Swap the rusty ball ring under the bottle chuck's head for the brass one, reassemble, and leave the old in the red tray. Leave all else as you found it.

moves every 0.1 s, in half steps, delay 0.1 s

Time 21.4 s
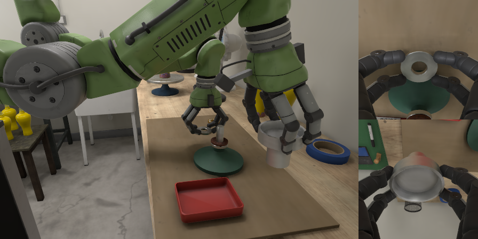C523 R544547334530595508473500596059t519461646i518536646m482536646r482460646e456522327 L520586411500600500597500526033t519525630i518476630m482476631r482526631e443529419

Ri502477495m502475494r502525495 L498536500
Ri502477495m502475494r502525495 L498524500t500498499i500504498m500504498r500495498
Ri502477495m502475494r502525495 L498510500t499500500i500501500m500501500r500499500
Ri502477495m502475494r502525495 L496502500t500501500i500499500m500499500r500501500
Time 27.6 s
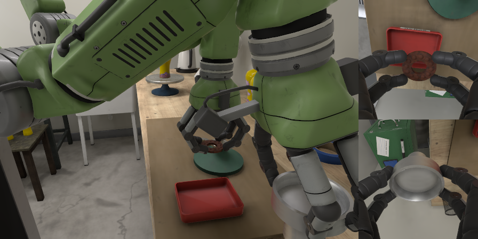C523 R535547295532595504489500599059t519460646i518536646m482537646r482460646e450522315 L516565347500600501597500526030t518524630i518478630m482478631r482525631e452514389

Ri504477495m504475494r504525495 L490568481
Ri504477495m504475494r504525495 L495554494
Ri504477495m504475494r504525495 L498534502
Ri504477495m504475494r504525495 L496514504
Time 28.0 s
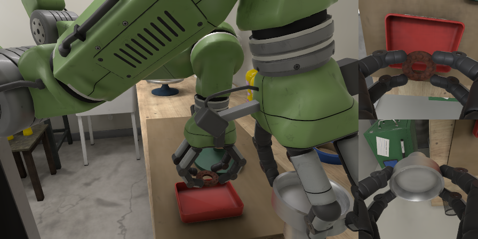C523 R535547295531595503489500599059t518460646i518536646m482537646r482460646e450522315 L515580341500600500597500525030t518524630i518478630m482478631r482525631e452519386

Ri504477495m504475494r504525495
Ri504477495m504475494r504525495
Ri504477495m504475494r504525495 L498498502
Ri504477495m504475494r504525495
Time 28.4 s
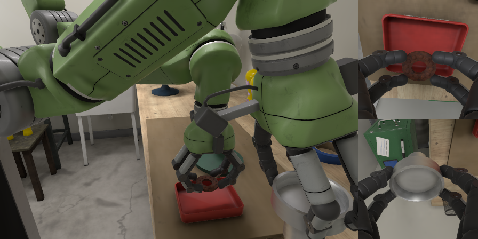C523 R535547295531595503489500599059t518460646i518536646m482537646r482460646e450522315 L515581341500600500597500526030t518524630i518478630m482478631r482525631e451520386

R496496502i504477495m504475494r504525495
Ri504477495m504475494r504525495
Ri504477495m504475494r504525495
R496496504i504477495m504475494r504525495
Ri504477495m504475494r504525495
R496496502i504477495m504475494r504525495
Ri504477495m504475494r504525495 L498500504
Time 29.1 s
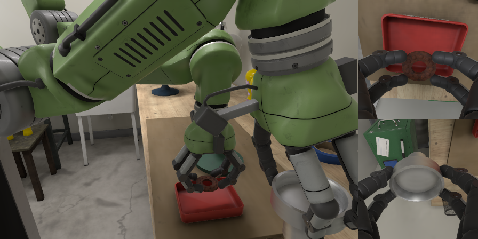C523 R535547296531595503489500599059t518460646i518536646m482537646r482460646e450522315 L515581341500600500597500526030t518524630i518478630m482478631r482525631e451520386

Ri504477495m504475494r504525495 L499514512
Ri504477495m504475494r504525495 L502530520
Ri504477495m504475494r504525495 L500544516
Ri504477495m504475494r504525495 L499548508
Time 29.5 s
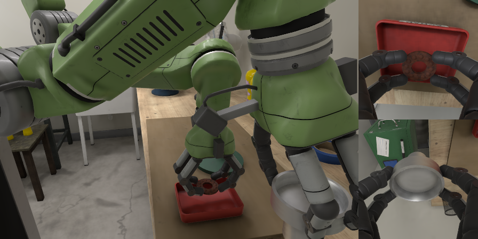C523 R535547296531595503489500599059t518460646i518536646m482537646r482460646e450522315 L515587344500600500597500526030t518524630i518478630m482478631r482525631e452522388

Ri504477495m504475494r504525495 L498542502
Ri504477495m504475494r504525495 L498530500t500497499i500506498m500507498r500492497
Ri504477495m504475494r504525495 L496516502t500499499i500502499m500502499r500497499
Ri504477495m504475494r504525495 L496506502t500501500i500499500m500499500r500501500
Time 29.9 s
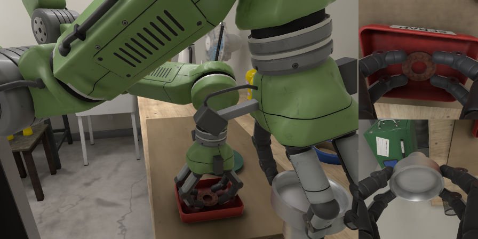C523 R535547296531595503489500599059t518460646i518536646m482537646r482460646e450522315 L516594344500600500597500526030t519524630i518478631m482478631r482525631e452524388

Ri504477495m504475494r504525495 L496502502t500502500
Ri504477495m504475494r504525495 Lt500503500i500498500m500498500r500503500
Ri504477495m504475494r504525495 Lt500503500i500497500m500497500r500503500
Ri504477495m504475494r504525495 L498498502t500504500i500495500m500495500r500505500
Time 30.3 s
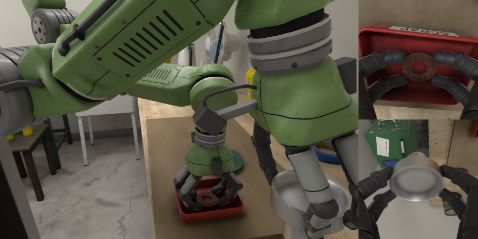C523 R535547296531595503489500599059t518460646i518536646m482537646r482460646e450522315 L515595344500600500597500526034t519526630i518476630m482476631r482527631e452524388

Ri504477495m504475494r504525495 Lr500505500
Ri504477495m504475494r504525495 Lr500505500
Ri504477495m504475494r504525495
Ri504477495m504475494r504525495
Ri504477495m504475494r504525495 L496496502
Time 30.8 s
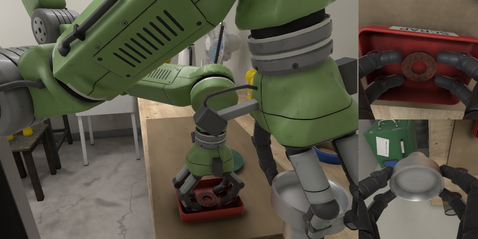C523 R535547296531595503489500599059t518460646i518536646m482537646r482460646e450522315 L515595344500600500597500526041t519530630i518472630m482472631r482532631e452524388

Ri504477495m504475494r504525495 L496484502r500501501
Ri504477495m504475494r504525495 L498470502r500500501
Ri504477495m504475494r504525495 L498448502i500499500m500499500r500497500
Ri504477495m504475494r504525495 L497432508
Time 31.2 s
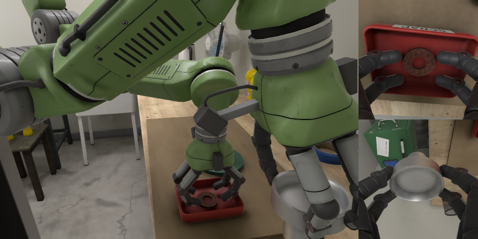C523 R535547296531595503489500599059t518460646i518536646m482537646r482460646e450522315 L516591344500600500597500526041t519530630i518472630m482472631r482533631e452523388

Ri504477495m504475494r504525495 L501420530
Ri504477495m504475494r504525495 L506420558t500502500i500497500m500497500r500501500
Ri504477495m504475494r504525495 L511426581
Ri504477495m504475494r504525495 L512436593
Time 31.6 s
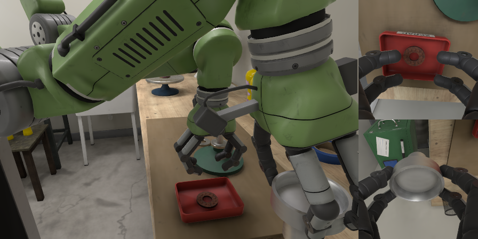C523 R535547296531595504489500599059t518460646i518536646m482537646r482460646e450522315 L517573354501600499597499526045t519531630i518470630m482470631r482531631e450520394

Ri504477495m504475494r504525495 L515444601
Ri504477495m504475494r504525495 L515452607
Ri504477495m504475494r504525495 L516466611
R496496504i504477495m504475494r504525495 L516476613
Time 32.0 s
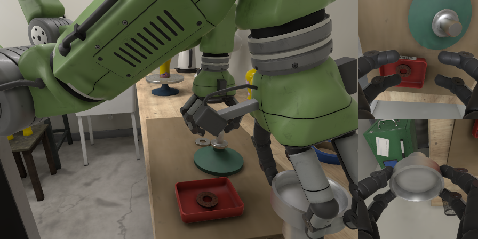C523 R535547296531595503489500599059t518460646i518536646m482537646r482460646e450522315 L520563373501600499597500526047t519531630i518469630m482469631r482531631e450518401

R500496520500498498500i504477495m504475494r504525495 L516488615
R504496538500496498500i504477495m504475494r504525495 L516496615
R508496555500494500500i504477495m504475494r504525495 L518498615
R511496567500492500500i504477495m504475494r504525495 L518500617
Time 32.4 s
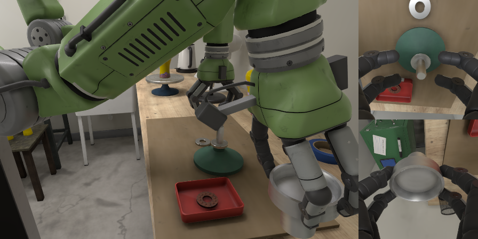C523 R537547303532595504486500599059t518460646i518536646m482537646r482460646e450523317 L525561400500600499597500526047t519531630i518469630m482469631r482531631e451517414

R514496573500492500500i504477495m504475494r504525495 L516504615
R514498573500492500500i504477495m504475494r504525495 L516510613
R512498573500492500500i504477495m504475494r504525495e510494523 L516520611
R512496573500490498500i504477495m504475494r504525495e510492523 L515532607
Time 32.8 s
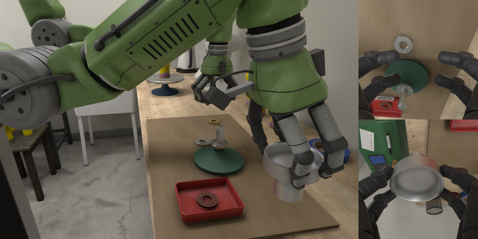C523 R540547318531595506481500598059t518460646i518536646m482537646r482460646e452523322 L529564424500600499597500525047t519531630i518469630m482469631r482531631e453516424

R512494571500490498500i504477495m504475494r504525495e505498514 L513546601e514502541
R511496569502492500500i504477495m504475494r504525495 L512556597
R510496557502494500500i504477495m504475494r504525495 L511558587
R506498542500496500500i504477495m504475494r504525495 L510556575
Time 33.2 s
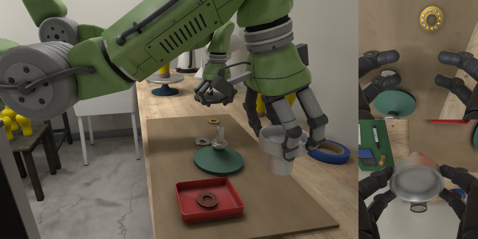C523 R543547332531595508475500597059t518460646i518536646m482537646r482460646e454522326 L533575444499600499597501526047t519531630i518469630m482469631r482531631e457518433

R500498522i504477495m504475494r504525495 L508544559
Ri504477495m504475494r504525495 L504530540
Ri504477495m504475494r504525495 L500514520
Ri504477495m504475494r504525495
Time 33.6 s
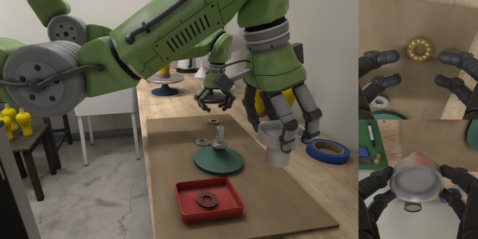C523 R544547335531595508474501597059t518460646i518536646m482537646r482460646e455522328 L534583454499600499597501525047t519531630i518469630m482469631r482531631e459519437

Ri504477495m504475494r504525495 L498498498
Ri504477495m504475494r504525494
Ri504477495m504475494r504525494
Ri504477495m504475494r504525495
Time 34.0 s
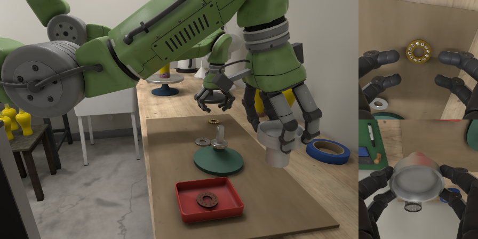C523 R544547335531595508474500597059t518461646i518536646m482537646r482460646e455522328 L534583454500600500597500526047t519531630i518469630m482469631r482531631e459519437

R498496500i504477495m504475494r504525495
R498496498i504477495m504475494r504525495 L498498498
Ri504477495m504475494r504525495
Ri504477495m504475494r504525495
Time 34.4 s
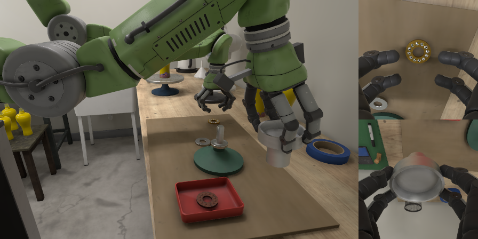C523 R544547335531595508474500597059t518461646i518536646m482537646r482460646e455522327 L535583454500600500597500526047t519531630i518469630m482469631r482531631e459519437

Ri504477495m504475494r504525495
Ri504477495m504475494r504525495
Ri504477495m504475494r504525495 L496508500
Ri504477495m504475494r504525495 L494524501
Ri504477495m504475494r504525495 L494538501
Ri504477495m504475494r504525495 L496544500
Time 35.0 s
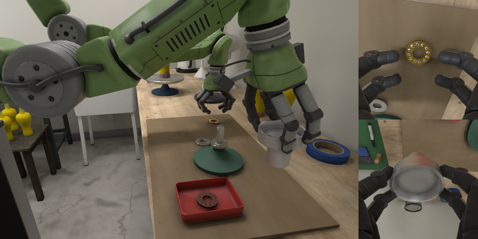C523 R544547335531595508474500597059t518461646i518536646m482537646r482460646e455522327 L534586454500600500597500526047t519531630i518469630m482469631r482531631e459521437

Ri504477495m504475494r504525495 L498542500
Ri504477495m504475494r504525495 L498534500
Ri504477495m504475494r504525495 L496522500t500496500i500505500m500505500r500495500
Ri504477495m504475494r504525495 L496510500
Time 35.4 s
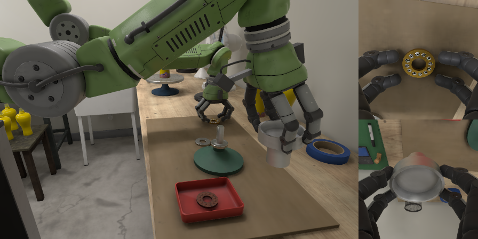C523 R544547335531595508474500597059t518461646i518536646m482537646r482460646e455522327 L534595454500600500597500526047t519531630i518469630m482469631r482531631e459523437

Ri504477495m504475494r504525495 Lt500495500i500505500m500505500r500495500
Ri504477495m504475494r504525495 Lt500495500i500505500m500505500r500495500
Ri504477495m504475494r504525495 Li500505500m500505500r500495500
Ri504477495m504475494r504525495 Li500505500m500505500r500495500
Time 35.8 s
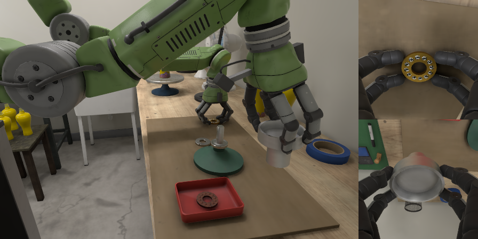C523 R544547335531595508474500597059t518461646i518536646m482537646r482460646e455522327 L534596454500600500597500526034t519525630i518475630m482475631r482525631e459523437

Ri504477495m504475494r504525495 Lt500501500i500505500m500501500r500499500
Ri504477495m504475494r504525495 Lt500503500i500502500
Ri504477495m504475494r504525495 Lt500500499i500502499m500504498r500496498
Ri504477495m504475494r504525495 Lt500496499i500505498m500507497r500492497
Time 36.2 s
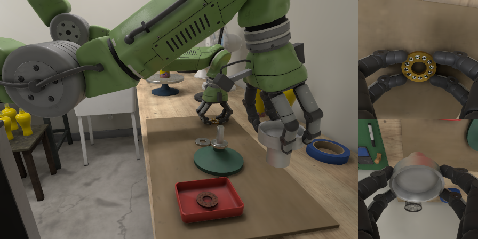C523 R544547335531595508474500597059t518461646i518536646m482537646r482460646e455522327 L534596454500600500597500526031t519526630i518479631m482476631r482524631e459523437

Ri504477495m504475494r504525495 Lt500494498i500508496m500510496r500489496
Ri504477495m504475494r504525495
Ri504477495m504475494r504525495 L496492498
Ri504477495m504475494r504525495 L496480498t500498499i500505498m500506498r500492497
Ri504477495m504475494r504525495 L498460498
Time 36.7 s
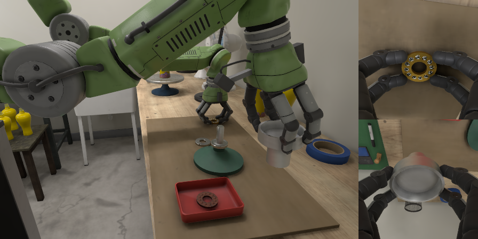C523 R544547335531595508474500597059t518461646i518536646m482537646r482460646e455522327 L534595454500600500597500526030t519525630i518479630m482477630r482524631e459523437

Ri504477495m504475494r504525495 L498442496
Ri504477495m504475494r504525495 L495430476
Ri504477495m504475494r504525495 L490430447
Ri504477495m504475494r504525495 L490434421t500497499i500506497m500508497r500491496
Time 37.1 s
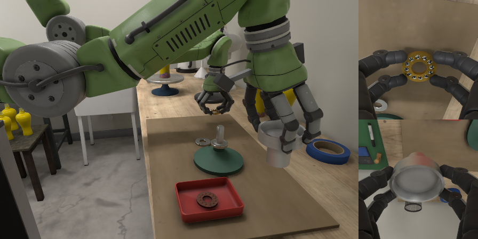C523 R544547335531595508474500597059t518461646i518536646m482537646r482460646e455522327 L534583450501600500597499526030t519525630i518479630m482477631r482524631e458521436

Ri504477495m504475494r504525495 L488440405t500496499i500507497r500490496
Ri504477495m504475494r504525495 L489446397t500496498i500508496m500509496
R498498500i504477495m504475494r504525495 L489452395
Ri504477495m504475494r504525495 L487460393
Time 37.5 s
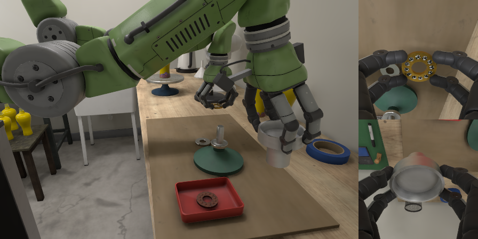C523 R544547335531595508474500597059t518461646i518536646m482537646r482460646e455522327 L532569428501600500597499526030t519524630i518479630m482477630r482524631e455518425

Ri504477495m504475494r504525495 L486468391
Ri504477495m504475494r504525495 L486478391
Ri504477495m504475494r504525495 L486484389
Ri504477495m504475494r504525495e504502500 L487492393e503490455
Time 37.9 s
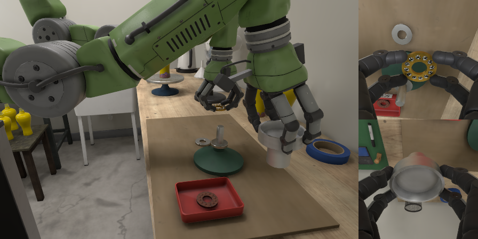C523 R544547335531595508474500597059t518461646i518536646m482537646r482460646e455522327 L530565407500600500597500526029t519524630i518479630m482478630r482524631e454517418

Ri504477495m504475494r504525495 L487496401e508492457
Ri504477495m504475494r504525495 L489498417e508496465
Ri504477495m504475494r504525495 L491498439e505498473
Ri504477495m504475494r504525495 L494496466e504496485
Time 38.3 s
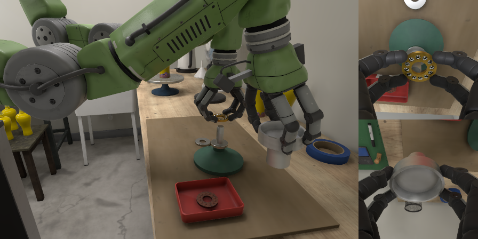C523 R544547334531595508474500597059t518461646i518536646m482537646r482460646e456523327 L528564387500600501597500526029t519524630i518479630m482478630r482524631e454516409

Ri504477495m504475494r504525495 L495498488e504498496
Ri504477495m504475494r504525495 Le502500500
Ri504477495m504475494r504525495
Ri504477495m504475494r504525495
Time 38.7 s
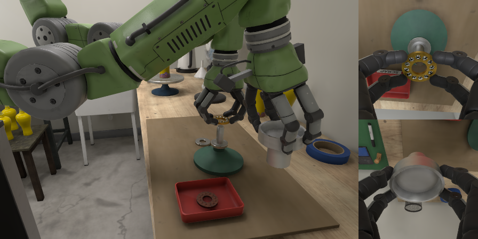C523 R544547335531595508474500597059t518461646i518536646m482537646r482460646e456523327 L528564384500600500597500526029t519524630i518479630m482478630r482524631e454515407

Ri504477495m504475494r504525495
Ri504477495m504475494r504525495
Ri504477495m504475494r504525495 L496498502
Ri504477495m504475494r504525495
Ri504477495m504475494r504525495
Ri504477495m504475494r504525495
Ri504477495m504475494r504525495
Ri504477495m504475494r504525495 L498500502
Ri504477495m504475494r504525495 L498512502
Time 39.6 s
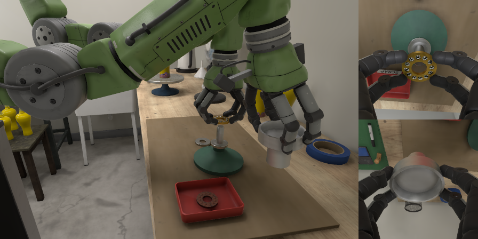C523 R544547335531595508474500597059t518461646i518536646m482537646r482460646e456523327 L527564384500600500597500526029t519524630i518479630m482478630r482524631e454515407

Ri504477495m504475494r504525495 L498524502
Ri504477495m504475494r504525495 L498530502
Ri504477495m504475494r504525495 L498532502i500507497r500489495
Ri504477495m504475494r504525495 L496538502
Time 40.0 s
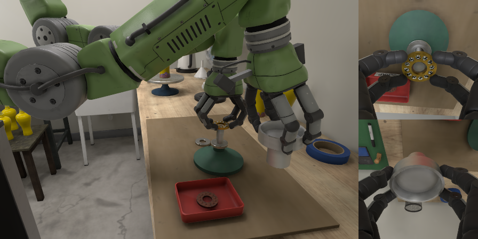C523 R544547334531595508474500597059t518461646i518536646m482537646r482460646e456523327 L528570384500600500597500526029t519524630i518479630m482477630r482524631e454519407

Ri504477495m504475494r504525495 L496544502
Ri504477495m504475494r504525495 L496540502
Ri504477495m504475494r504525495 L498528502t500497499i500505498m500506497r500492496
Ri504477495m504475494r504525495 L496516502t500499499i500502499m500502499r500498499
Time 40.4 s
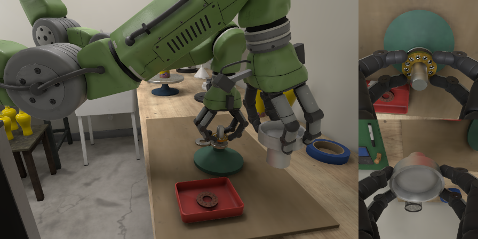C523 R544547334531595508474500597059t518461646i518536646m482537646r482460646e456523327 L528578384500600500597500526029t519524630i518479630m482477630r482524631e454522407

Ri504477495m504475494r504525495 L496506502t500501500i500499500m500499500r500501500
Ri504477495m504475494r504525495 Lt500502500r500502500
Ri504477495m504475494r504525495 Lt500503500i500497500m500498500r500503500
Ri504477495m504475494r504525495 Lt500503500i500497500m500497500r500503500
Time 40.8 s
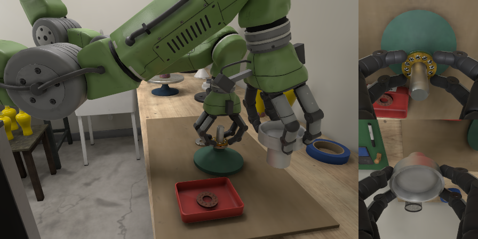C523 R544547334531595508474500597059t518461646i518536646m482537646r482460646e456523327 L528580384500600500597500526031t519525630i518478630m482477631r482525631e454523407

Ri504477495m504475494r504525495 Lt500506500i500492500m500493500r500506500
Ri504477495m504475494r504525495 Lt500505501i500492500m500493500
Ri504477495m504475494r504525495
Ri504477495m504475494r504525495
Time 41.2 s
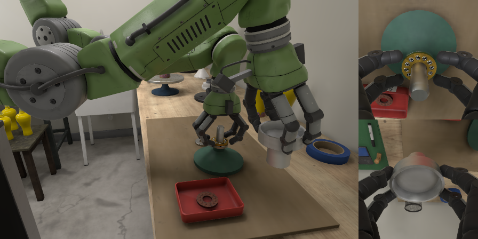C523 R544547335531595508474500597059t518461646i518536646m482537646r482460646e456523327 L528580384500600500597500526045t519531630i518471630m482470631r482531631e454523407

Ri504477495m504475494r504525495
Ri504477495m504475494r504525495 L498496500
Ri504477495m504475494r504525495 L498484500
Ri504477495m504475494r504525495 L496468502
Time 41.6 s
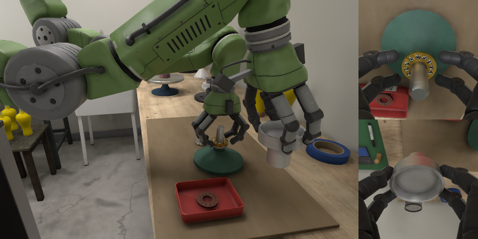C523 R544547335531595508474500597059t518461646i518536646m482537646r482460646e456523327 L528580384500600500597500526047t519532631i518469630m482468631r482532631e454523407

Ri504477495m504475494r504525495 L496448502
Ri504477495m504475494r504525495 L495438507
Ri504477495m504475494r504525495 L491446525
Ri504477495m504475494r504525495 L483472550
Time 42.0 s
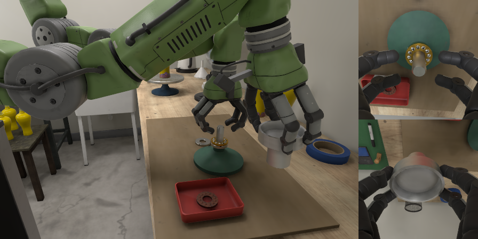C523 R544547334531595508474500597059t518461646i518536646m482537646r482460646e456523327 L527569385501600500597500526047t519532631i518469630m482468631r482532631e454519407

Ri504477495m504475494r504525495 L476514573
Ri504477495m504475494r504525495 L471546584
Ri504477495m504475494r504525495 L471558584
Ri504477495m504475494r504525495 L476554577
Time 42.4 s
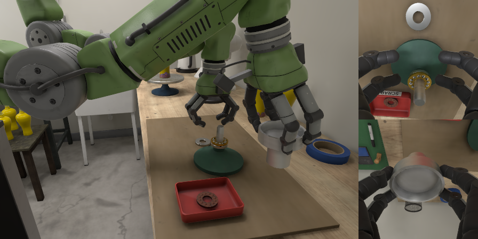C523 R544547335531595508474500597059t518461646i518536646m482537646r482460646e456523327 L523573400500600500597500526047t519532631i518469630m482468631r482532631e448522414

Ri504477495m504475494r504525495 L480542558
Ri504477495m504475494r504525495 L484526538
Ri504477495m504475494r504525495 L490512519
Ri504477495m504475494r504525495
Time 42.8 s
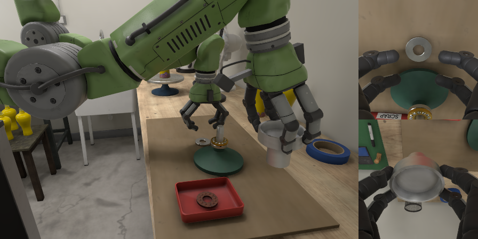C523 R544547335531595508474500597059t518461646i518536646m482537646r482460646e456523327 L519582411500600500597500526047t519532631i518469630m482468631r482532631e443529419

Ri504477495m504475494r504525495
Ri504477495m504475494r504525495
Ri504477495m504475494r504525495 L498502500
Ri504477495m504475494r504525495 L498520500
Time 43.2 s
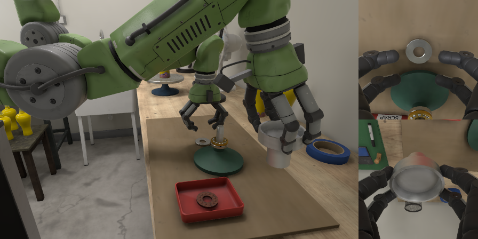C523 R544547335531595508474500597059t518461646i518536646m482537646r482460646e456523327 L519582411500600500597500526047t519532631i518469630m482468631r482532631e443529419

Ri504477495m504475494r504525495 L498536500
Ri504477495m504475494r504525495 L498548500
Ri504477495m504475494r504525495 L498548500
Ri504477495m504475494r504525495 L496542500
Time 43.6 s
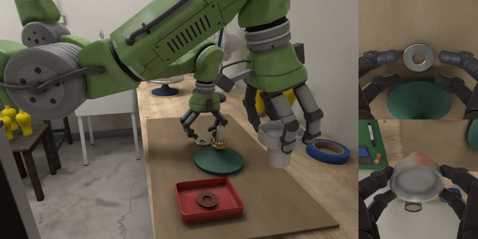C523 R544547335531595508474500597059t518461646i518536646m482537646r482460646e456523327 L520590411500600500597500526047t519532631i518469630m482468631r482532631e443531419

Ri504477495m504475494r504525495 L496528500t500497500i500503500m500503500r500497499
Ri504477495m504475494r504525495 L496516500t500496500i500505500m500505500r500496499
Ri504477495m504475494r504525495 Lm500505500
Ri504477495m504475494r504525495 L498500500t500494500i500505500m500505500r500495500
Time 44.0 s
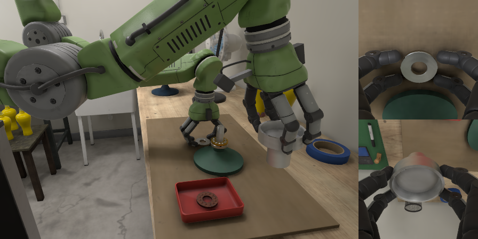C523 R544547335531595508474500597059t518461646i518536646m482537646r482460646e456523327 L519596411500600500597500526041t519529631i518472630m482471631r482529630e442534419

Ri504477495m504475494r504525495 Li500505500m500505500r500495500
Ri504477495m504475494r504525495 Li500505500m500505500r500495500
Ri504477495m504475494r504525495 Lt500501500i500499500m500501500r500501500
Ri504477495m504475494r504525495 Lt500501499i500503499m500503499r500497499
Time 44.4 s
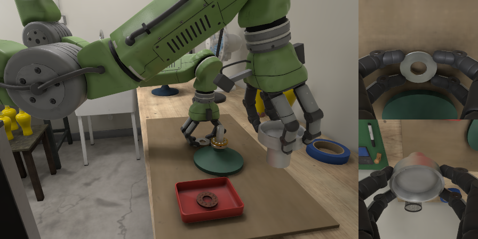C523 R544547335531595508474500597059t518461646i518536646m482537646r482460646e456523327 L520596411500600500597500526035t519525631i518475631m482475631r482527631e442534419

Ri504477495m504475494r504525495 L496500502t500498498i500506497m500506497r500493497
Ri504477495m504475494r504525495 Lt500496498i500509496m500509496r500490496
Ri504477495m504475494r504525495 Lt500498499i500505498m500505498r500494498
Ri504477495m504475494r504525495 L498496500
Ri504477495m504475494r504525495 L498486500
Ri504477495m504475494r504525495 L498470500
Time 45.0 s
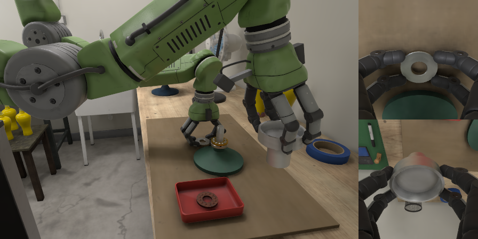C523 R544547335531595508474500597059t518461646i518536646m482537646r482460646e456523327 L519596411500600500597500526033t519525630i518476630m482476630r482526630e442534419

Ri504477495m504475494r504525495 L498450500
Ri504477495m504475494r504525495 L500434496
Ri504477495m504475494r504525495 L504420479i500506498m500506498r500493498
Ri504477495m504475494r504525495 L510412459t499497499i500507498m500507497r500492497
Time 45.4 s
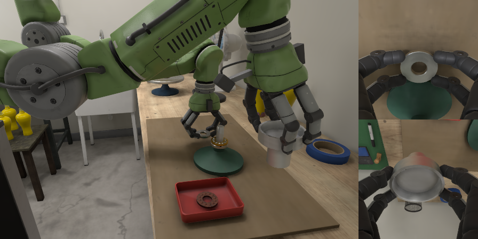C523 R544547335531595508474500597059t518461646i518536646m482537646r482460646e456523327 L520586411500600500597500526033t519525630i518476630m482476630r482526630e442531419

Ri504477495m504475494r504525495 L516412440i500508497m500508497r500491497
Ri504477495m504475494r504525495 L521422429t500496498
Ri504477495m504475494r504525495e504500500 L522444421i500507497e538450464
Ri504477495m504475494r504525495e498494500 L522464421e522472478
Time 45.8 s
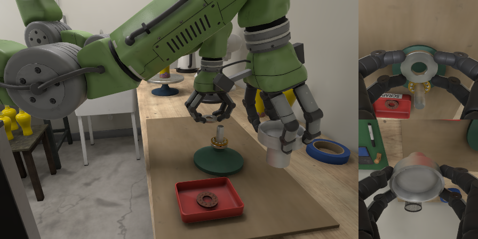C523 R544547335531595508474500597059t518461646i518536646m482537646r482460646e456523328 L524567397500600500597500526033t518526630i518477630m482476630r482526631e450519412

Ri504477495m504475494r504525495e498494500 L515482436e529476469
Ri504477495m504475494r504525495 L511492455
Ri504477495m504475494r504525495 L504494477
Ri504477495m504475494r504525495 L497498494
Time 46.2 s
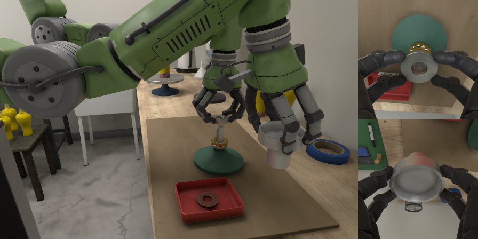C523 R544547334531595508474500597059t518461646i518536646m482537646r482460646e455522327 L527564385500600500597500526033t519525630i518477630m482476630r482526631e454515407

Ri504477495m504475494r504525495
Ri504477495m504475494r504525495
Ri504477495m504475494r504525495 L498500502
Ri504477495m504475494r504525495 L498510502
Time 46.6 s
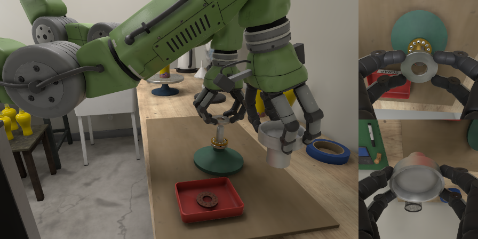C523 R544547335531595508474500597059t518461646i518536646m482537646r482460646e455522327 L527564384500600500597500526033t519525630i518477630m482476630r482526631e454515407

Ri504477495m504475494r504525495 L498522502
Ri504477495m504475494r504525495 L498528504
Ri504477495m504475494r504525495 L498528502
Ri504477495m504475494r504525495 L496534502
